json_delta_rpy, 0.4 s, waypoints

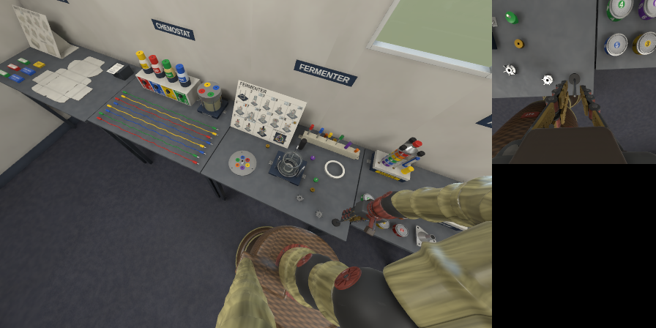R 328 -178 912, -1 0 -100, -4 -100 0, 26. Base. Camera 31 214 1721, 40 18 -90, 40 -92 0

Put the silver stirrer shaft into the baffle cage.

{"arm": {"position": {"x": -0.4, "y": -0.4, "z": -6.1}, "rotation": {"roll": -0.2, "pitch": -0.3, "yaw": 0.2}}, "base": {"forward": 0.1, "left": -0.3, "turn_left": 0.1}}
